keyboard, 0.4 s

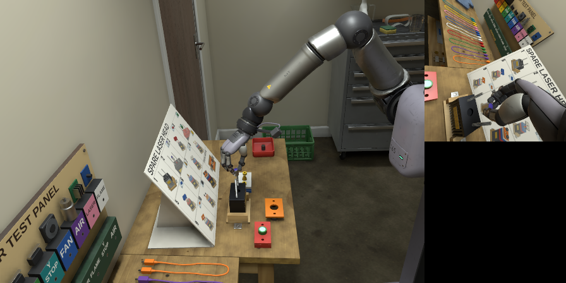R 13 571 833, 0 100 0, -91 0 -42, 9, tips 13 26 104, 18 49 105, 3 47 106, -11 42 102. Base. Camera 734, -5 49 87, 100 10 0

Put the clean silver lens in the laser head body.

> f38 x9
